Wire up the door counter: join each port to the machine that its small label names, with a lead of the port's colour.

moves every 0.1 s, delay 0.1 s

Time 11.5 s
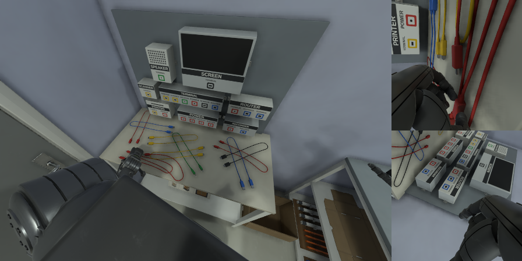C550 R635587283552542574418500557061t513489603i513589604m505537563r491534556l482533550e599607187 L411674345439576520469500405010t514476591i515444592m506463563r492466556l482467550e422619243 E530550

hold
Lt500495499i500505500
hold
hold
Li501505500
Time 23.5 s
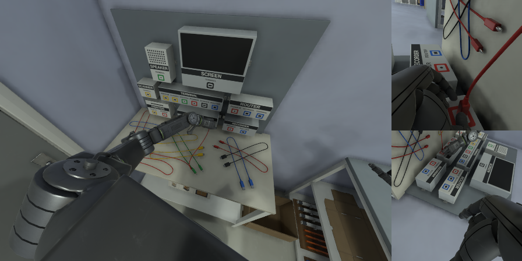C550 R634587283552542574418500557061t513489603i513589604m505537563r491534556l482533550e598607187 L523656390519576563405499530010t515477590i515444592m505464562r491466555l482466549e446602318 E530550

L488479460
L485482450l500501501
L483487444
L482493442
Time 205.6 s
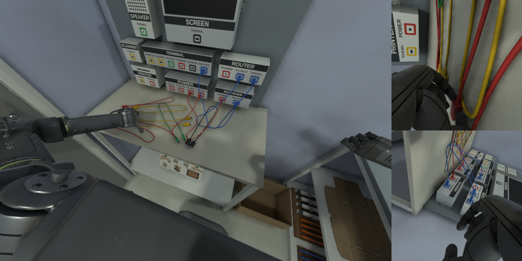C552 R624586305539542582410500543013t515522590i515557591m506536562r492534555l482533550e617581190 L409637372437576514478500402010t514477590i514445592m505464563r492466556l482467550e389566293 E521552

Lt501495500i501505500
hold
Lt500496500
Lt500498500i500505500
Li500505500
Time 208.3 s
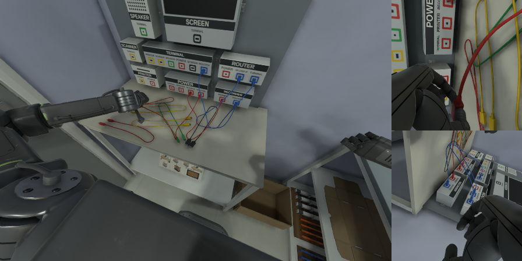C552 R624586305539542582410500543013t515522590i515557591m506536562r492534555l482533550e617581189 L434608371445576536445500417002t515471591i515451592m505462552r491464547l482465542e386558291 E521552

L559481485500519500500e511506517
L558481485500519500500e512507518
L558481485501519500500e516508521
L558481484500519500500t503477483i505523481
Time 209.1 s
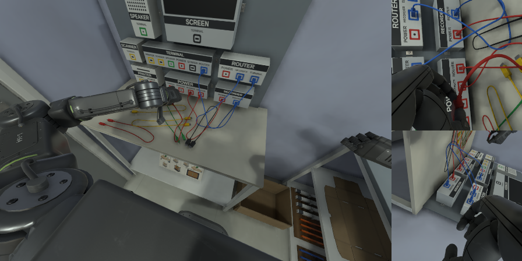C552 R624585305539542582410500543013t515522590i515557591m506536562r492534555l482533550e617581189 L476595362466575557413499450002t515471591i515451592m505462553r491464547l482465542e397564304 E521552

L557480485500518499500
L557481485500519499500i503513492
L558481485500519500500t501486492i503514491m500500501
L557482489501520500500t501488493i503513492e539499524
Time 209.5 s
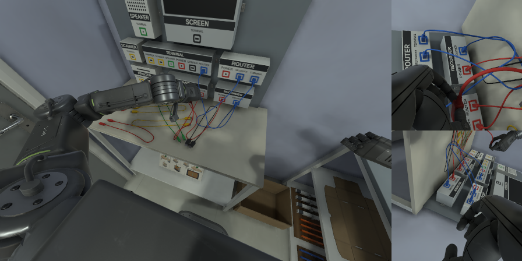C552 R624586305539542582410500543013t515522590i515557591m506536562r492534555l482533550e617581189 L497588357480575563404499471002t515472591i515451592m505462552r491464547l482465542e409567314 E521552

L557483497501521500500e539496522
L553487512501522500500t501485491i503515490
L546492529500523499500t502482490i504517488
L536498544500522499500t503480487i505519485
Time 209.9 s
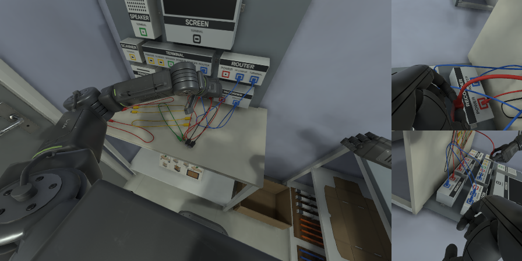C552 R624586305539542582410500543013t515522590i515557591m506536562r492534555l482533550e617581189 L517583358496574567400498496002t515472590i515451592m505462553r491464547l482465542e422567322 E521552

L527502554500521499500t503478485i505521483
L522504558501519499500t504476483i506523481
L519504559501518498500t504475481i506524479
L517504554501516498500
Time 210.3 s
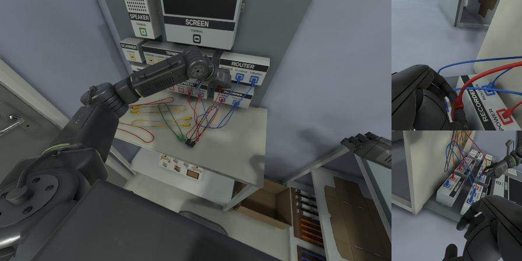C552 R624586305539542582410500543013t515522590i515557591m506536562r492534555l482533550e617581189 L529584376513575565402498521002t514472591i515451592m505462553r491464547l482465542e433566326 E521552

L513503546501514499500
L508502532501510499500
L503501517
hold
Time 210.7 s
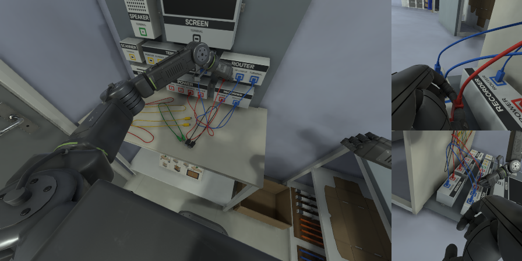C552 R624586305539542582410500543013t515522590i515557591m506536562r492534555l482533550e617581189 L534585391524575562407500537002t514471590i515451592m505462553r491464547l482465542e445565328 E521552

Lt504477483i506523480
Lt503481487i505520484m500500499r500499499
Lt502485491i503516489m500500498l500499499
Lt501488493i503513491m500500499
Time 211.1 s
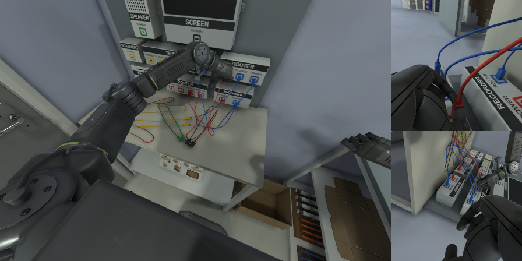C552 R624586305539542582410500543013t515522590i515557591m506536562r492534555l482533550e617582189 L534585392525574562407500537002t515471591i515451592m505462552r491464546l482465542e447565329 E521552

L498500499
L497500499m500500501l500501501
hold
hold
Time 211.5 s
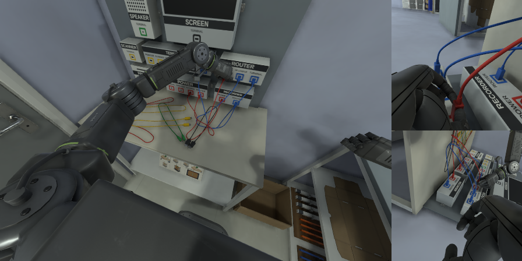C552 R624586305539542582410500543013t515522590i515557591m506536562r492534555l482533550e617581189 L534585391525574562407500537003t515472590i515452592m505462552r491463546l481465542e446565329 E521552

hold
L499498502
L500497504499500500500
L501497505
L502498504
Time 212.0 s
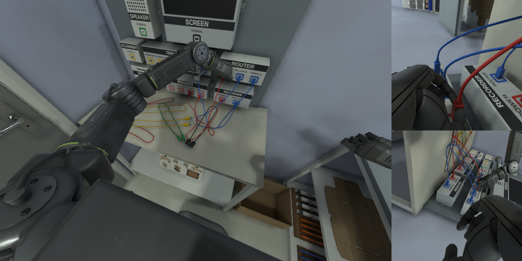C552 R624586305539542582410500543013t515522590i515557591m506536562r492534555l482533550e617581189 L534585392524574562407500537003t515472590i515452592m505462552r491463546l481465542e447565329 E521552

L501499504
L500499504
L500499504
L500499504
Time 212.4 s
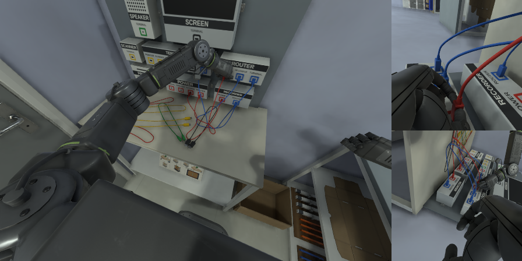C552 R624586305539542582410500543013t515522590i515557591m506536562r492534555l482533550e617581189 L535585394525575562407500537003t515472590i515452592m505462552r491463546l481465542e449564329 E521552

L500499503t501486493i503514491r500500501l501500500
Lt502483490i504516489
Lt502481489i504518487
Lt502479486i505520484
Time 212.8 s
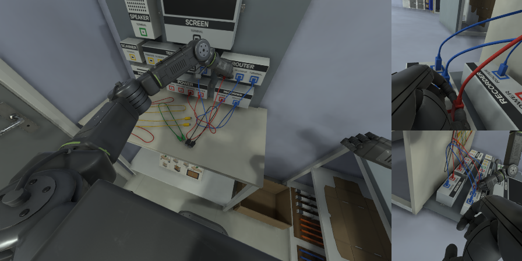C552 R624586305539542582410500543013t515522590i515557591m506536562r492534555l482533550e617581189 L535584395525575562407500537003t515472590i515452592m505462552r491463547l481465543e451564329 E521552

Lt502476484i505522482
Lt503474482i506523480
L499500503
L500500504
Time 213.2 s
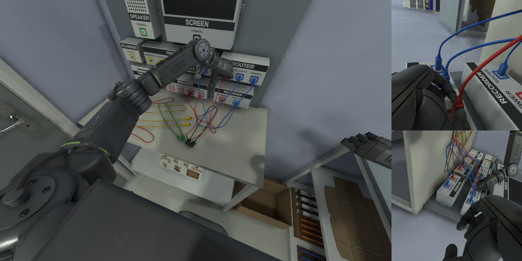C552 R624586305539542582410500543013t515522590i515557591m506536562r492534555l482533550e617581189 L535584395525575562407500537002t515472591i516452592m505462552r491463547l482465543e451564329 E521552

L500500506t503475481
L500500506
L500500507
L500500506
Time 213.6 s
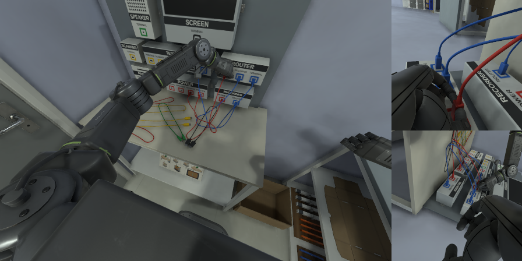C552 R624586305539542582410500543013t515522590i515557591m506536562r492534555l482533550e617581190 L536584396525575562407500537002t516471591i515451592m505462552r491463547l482465543e452564330 E521552

L500500505
hold
hold
hold
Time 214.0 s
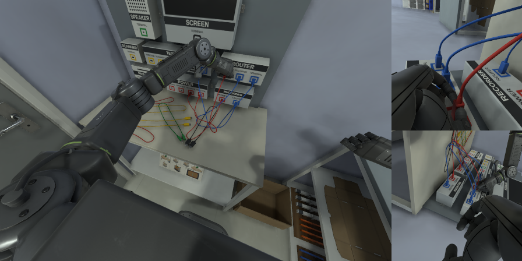C552 R624586305539542582410500543013t515522590i515557591m506536562r492534555l482533550e617581190 L536584397525575562407500538002t517471590i516451592m505462552r491463547l482465543e454564330 E521552

L499500502
L498500500
L497500498
hold
hold
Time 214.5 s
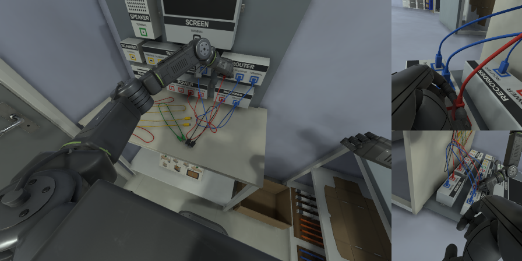C552 R624586305539542582410500543013t515522590i515557591m506536562r492534555l482533550e617581190 L536584397525575562407500537002t516471591i515451592m505462552r491463547l482465543e452564329 E521552

hold
Lt501480487i505520485
Lt500493496i502508496
Lt500501500i500499500
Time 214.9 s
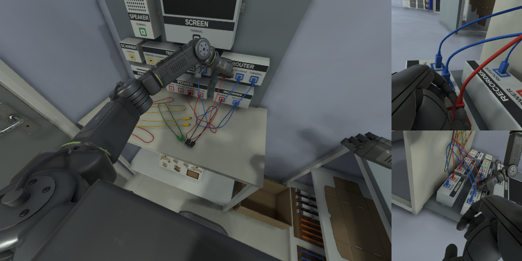C552 R624586305539542582410500543013t515522590i515557591m506536562r492534555l482533550e617581189 L535584396525575562407500537002t516471591i515451592m505462552r491463547l482465543e451564329 E521552

Lt500502500
Lt500502500i499498500
Lt500503500i499498500
Lt500505500i499494500m500501502r500501501l500500501
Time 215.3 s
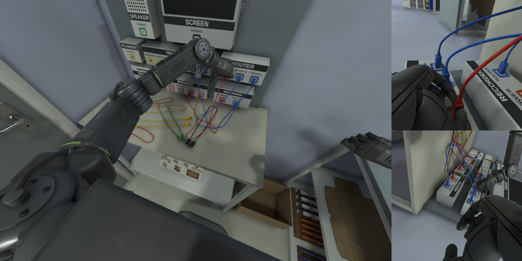C552 R624586305539542582410500543013t515522590i515557591m506536562r492534555l482533550e617581189 L535584396524575562407500537005t516473591i515449592m505462552r491463547l482465543e451564329 E521552

Lt499504500i499494499m500501505r500500503
Li500496499m500502506r500501504l500501503
Lm500501506r500503504l501502505
Lm500500505r500502505
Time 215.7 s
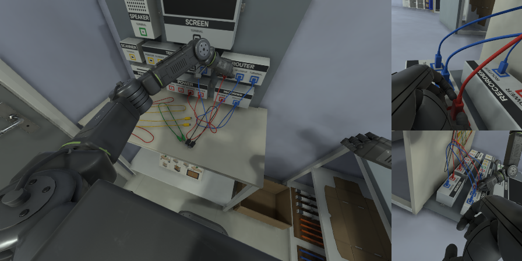C552 R624586305539542582410500543013t515522590i515557591m506536562r492534555l482533550e617581189 L535584396524575562407500537011t515477591i514444591m505464557r492464550l481466545e451564329 E521552

Li500501500r500500503l500500503
L499497498m500500502r500499503l500500501
L497491494r500500502l500500501
L495483488m500500501
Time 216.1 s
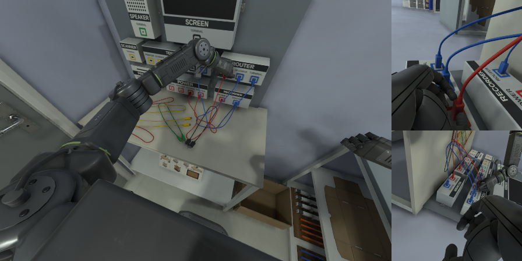C552 R624586305539542582410500543013t515522590i515557591m506536562r492534555l482533550e617581189 L535584396525575562407500537011t515478591i515444591m505464562r492465554l482467548e451564329 E521552

L490479478l500500501
L487478469e472493499
L483480459e464493497
L480483451l501500501
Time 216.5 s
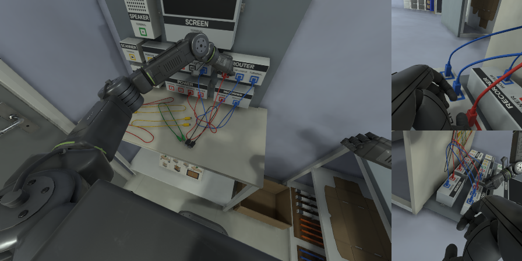C552 R624586305539542582410500543013t515522590i515557591m506536562r492534555l482533550e617581189 L532577388524575562407500537011t515478591i515444591m505464562r492466555l482467549e445562329 E521552

L478490445
L477495442
L478499441
L478500442
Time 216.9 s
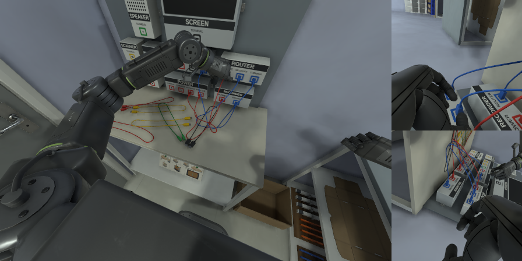C552 R624586305539542582410500543013t515522590i515557591m506536562r492534555l482533550e617581189 L525573369524574562407500537011t515478591i515444591m505464562r492466555l482467550e430561326 E521552

L478500443
R499499499 L479500445
L482500453
L486500463e482495491
